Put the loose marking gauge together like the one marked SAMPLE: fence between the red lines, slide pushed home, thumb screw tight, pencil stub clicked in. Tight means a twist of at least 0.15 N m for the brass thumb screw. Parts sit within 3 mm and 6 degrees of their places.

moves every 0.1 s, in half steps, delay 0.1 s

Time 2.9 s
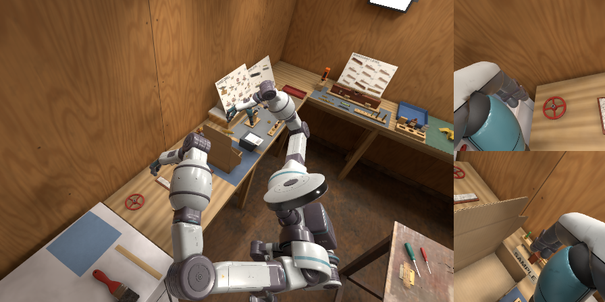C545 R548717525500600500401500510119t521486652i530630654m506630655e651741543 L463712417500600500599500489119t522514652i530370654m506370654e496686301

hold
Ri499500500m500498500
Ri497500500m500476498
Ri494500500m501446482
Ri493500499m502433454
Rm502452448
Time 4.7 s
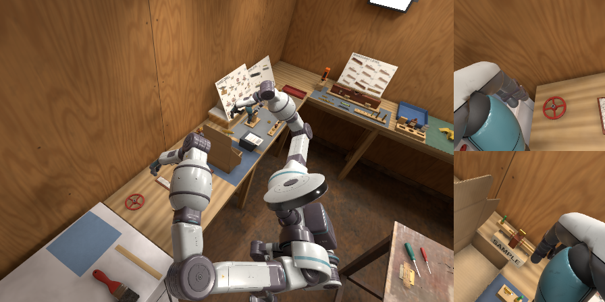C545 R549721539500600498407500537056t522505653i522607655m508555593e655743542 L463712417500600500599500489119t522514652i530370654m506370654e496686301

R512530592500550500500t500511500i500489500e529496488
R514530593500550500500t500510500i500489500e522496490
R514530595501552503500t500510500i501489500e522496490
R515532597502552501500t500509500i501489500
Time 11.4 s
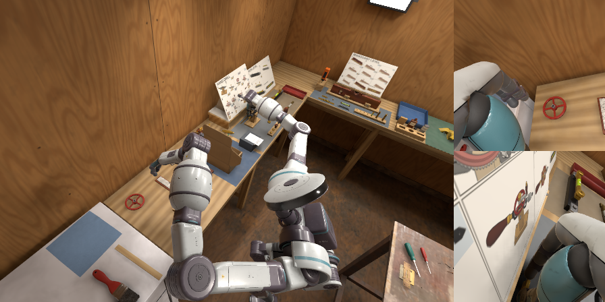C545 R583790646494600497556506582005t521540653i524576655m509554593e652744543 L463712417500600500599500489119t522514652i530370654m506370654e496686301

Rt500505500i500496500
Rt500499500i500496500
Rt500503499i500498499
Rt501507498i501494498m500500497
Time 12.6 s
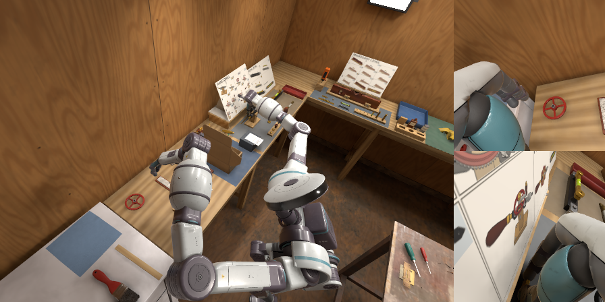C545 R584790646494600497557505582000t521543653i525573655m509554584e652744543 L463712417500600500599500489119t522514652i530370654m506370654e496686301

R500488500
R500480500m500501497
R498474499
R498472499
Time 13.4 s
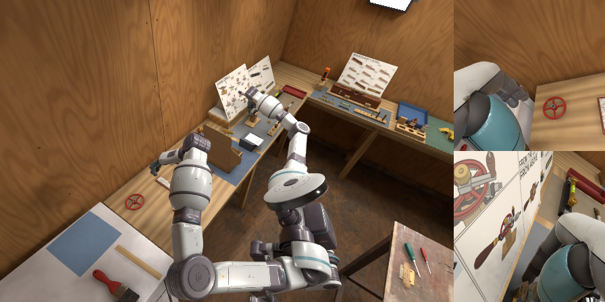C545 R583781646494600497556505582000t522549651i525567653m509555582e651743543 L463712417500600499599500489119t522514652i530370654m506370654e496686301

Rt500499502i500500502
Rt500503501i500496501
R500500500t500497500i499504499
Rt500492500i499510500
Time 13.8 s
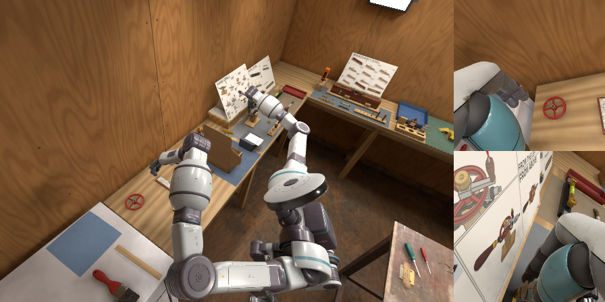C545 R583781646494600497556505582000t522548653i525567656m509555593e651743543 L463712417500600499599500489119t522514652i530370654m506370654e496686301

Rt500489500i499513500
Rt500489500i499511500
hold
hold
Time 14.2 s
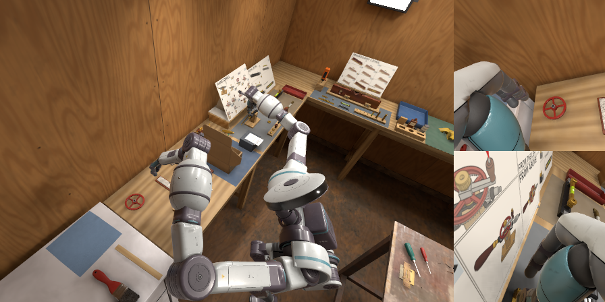C545 R583781646494600497556505582011t521536653i524580655m509555593e651743543 L463712417500600500599500489119t522514652i530370654m506370654e496686301

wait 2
R500502500
R500506500
R499510497502500501500
R497518495504498499500
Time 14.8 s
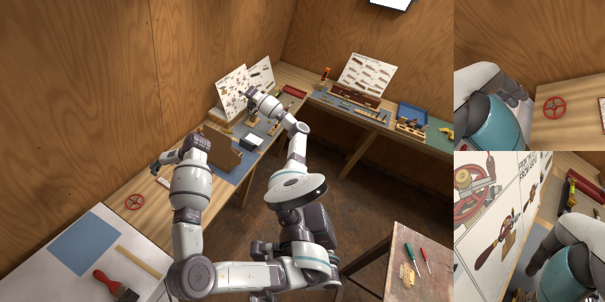C545 R583782646494600497556505582014t521534653i523581655m509555593e651743543 L463712417500600500599500489119t522514652i530370654m506370654e496686301

R497522495
R497524497503498499500
R498524499
R500524500
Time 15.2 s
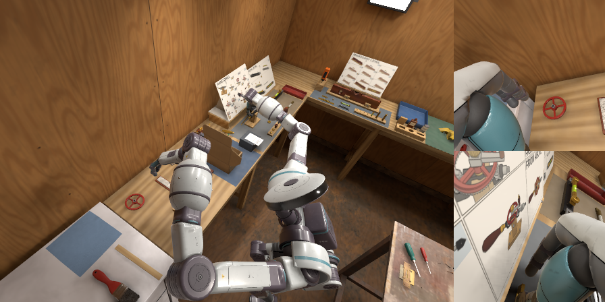C545 R583786645495600500556503583014t521534653i523581655m509555593e653744543 L463712417500600500599500489119t522514652i530370654m506370654e496686301

R501520503
R504512506
R508504509
R511502512
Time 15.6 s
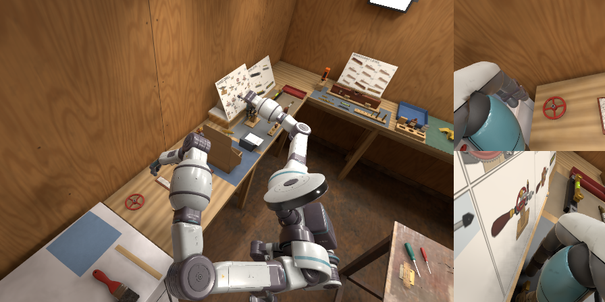C545 R583790645495600500556503583014t521534653i523581655m509555593e653745543 L463712417500600500599500489119t522514652i530370654m506370654e496686301

R513502517500502500500
R517502520
R520502523502504501500t500501500
R524502524
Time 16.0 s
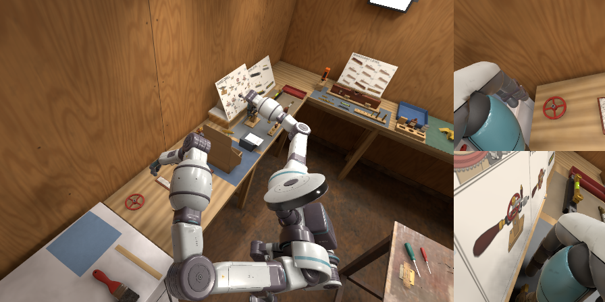C545 R586790648495600499556503583014t521533653i523581655m509555593e652745543 L463712417500600500599500489119t522514652i530370654m506370654e496686301

R524502524501504498500
R524502524
R522502524500504500500t500502500e494494504
R524502523502504501500e499492502
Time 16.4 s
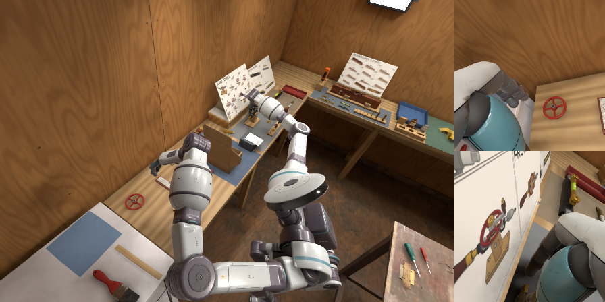C545 R590790653495600500558503581014t521533653i523581655m509555593e651745543 L463712417500600500599500489119t522514652i530370654m506370654e496686301

R527502521502506501500
R527502519
R527502519501504498500
R527502521501506498500
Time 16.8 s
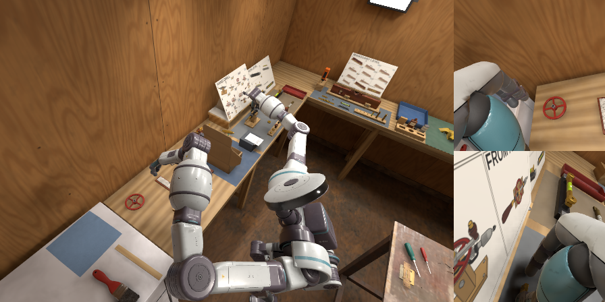C545 R595789657494600500561504579014t522534654i523581655m509555593e650744543 L463712417500600500599500489119t522514652i530370654m506370654e496686301

R527504521
R527504521500506500500t500501499
R527504519
R527502521503506499500
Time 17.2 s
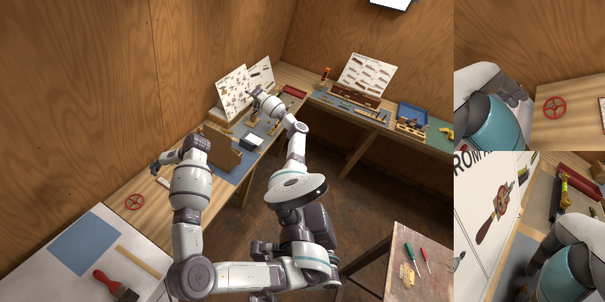C545 R601789661495600500563504577014t522534653i523581655m509555593e649744544 L463712417500600500599500489119t522514652i530370654m506370654e496686301

R524502518t499501500
R518502514501504498500
R514500509500504500500
R505500504
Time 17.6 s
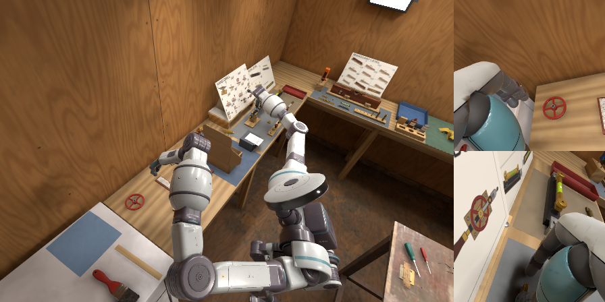C545 R605790665495600500566503575014t521534653i523581655m509555593e647744544 L463712417500600500599500489119t522514652i530370654m506370654e496686301

hold
hold
hold
R498496499500498500500t500499500
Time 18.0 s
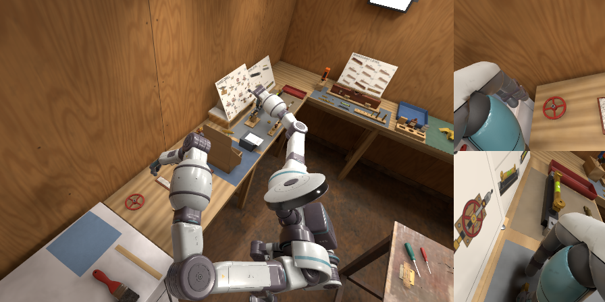C545 R606789665495600501567503574013t521535653i523581655m509555593e647744544 L463712417500600500599500489119t522514652i530370654m506370654e496686301

R498492499501494498500
R500486500503482499500
R500482500503470499500t501501500i500498500
R502482501504454499500t501500500i500499500e545504483 Le501500498
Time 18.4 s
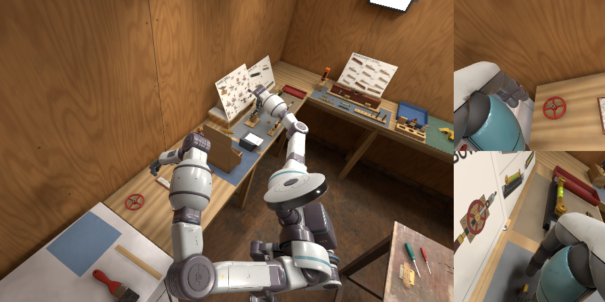C545 R606788665496600501561502580013t521534653i523581655m509555593e649744544 L463712417500600499599499489119t522514652i530370654m506370654e496686301

R500482500504444499500t501504499i500495499m500500499e550504481
R502488501504438499500t500501500i500498500m500499500e554510477
R500492500504436501500t500499500i500499500m500499500e547518479
R501498498504436501500t500503500i500497499m500500499e542520480
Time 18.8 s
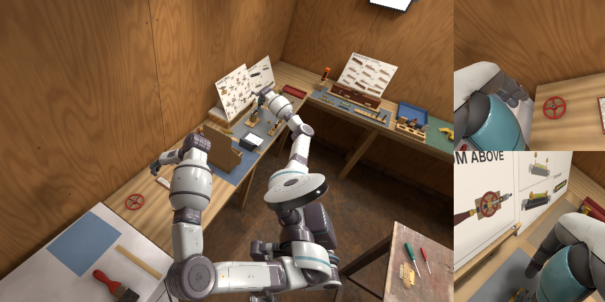C545 R606784665496600502521499598010t522536653i523578655m509554593e660746540 L463712417500600500599499489119t522514652i530370654m506370654e496686301

R499500497506436500500t500500501i499500500m500501500
R499500497506436500500i500499500
R499500497504436501500t500503499i500496499m500500499
R501500498504436501500t500501500i500501500m500500501
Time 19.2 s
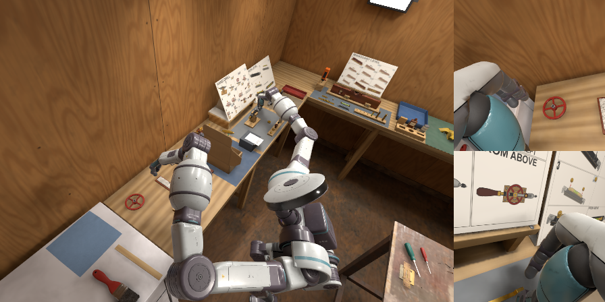C545 R605784665497600504483495598010t522536654i523577655m509555593e664749538 L463712417500600500599500489119t522514652i530370654m506370654e496686301

R500500500504436501500
R498500499504438501500m500500501e480508508
R496500499504442501500
R499500497502456501500
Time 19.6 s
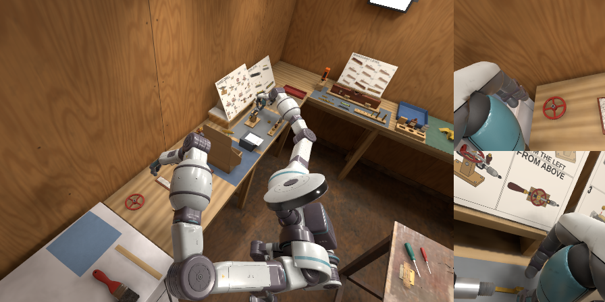C545 R605784665495600506443492582009t522537653i524578655m509555593e663752538 L463712417500600500599500489119t522514652i530370654m506370654e496686301

R501500498502470501500
hold
hold
hold
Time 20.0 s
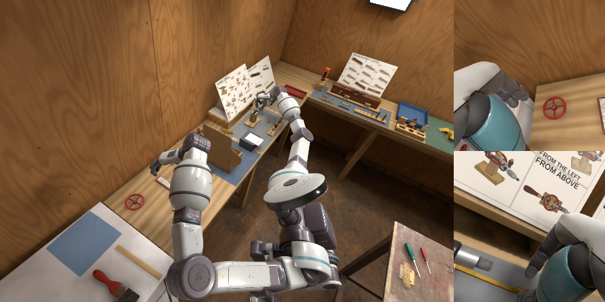C545 R605784665494600506429491570009t522537653i523578655m509555593e659752540 L463712417500600500599500489119t522514652i530370654m506370654e496686301

R500504500
R500508500
R500512500
R502516501
R501520503
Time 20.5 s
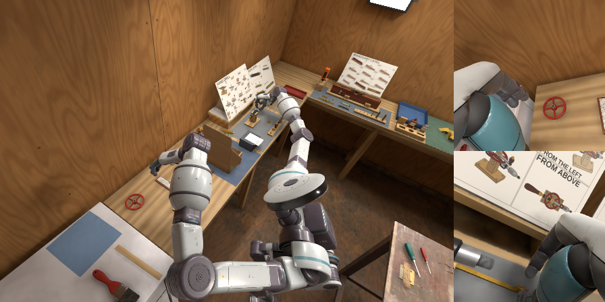C545 R605785665494600506429491570009t522537653i523578655m509555593e659753540 L463712417500600500599500489119t522514652i530370654m506370654e496686301

R501520503500502500500
R500516500
R500510500
hold
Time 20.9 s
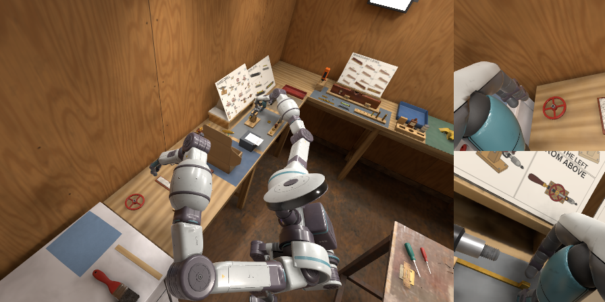C545 R605789665494600506430491571009t522537653i523578655m509555593e659754539 L463712417500600499599500489119t522514652i530370654m506370654e496686301

Rt500503500i500499500
Rt500506500i500496501
hold
Rt500506500i501495500
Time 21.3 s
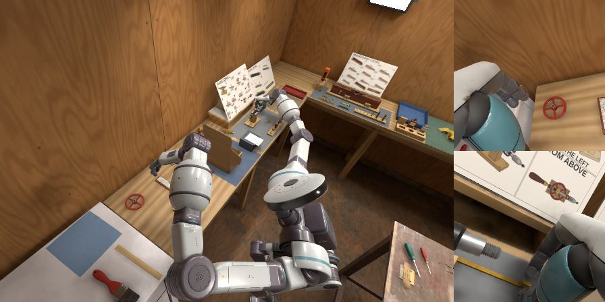C545 R605790665494600506430491571006t522539654i523577655m509555593e659754539 L463712417500600500599500489119t522514652i530370654m506370654e496686301

Rt500505500i501493500
Rt500505500i501493500
Rt500505500i501493500
Ri500497499
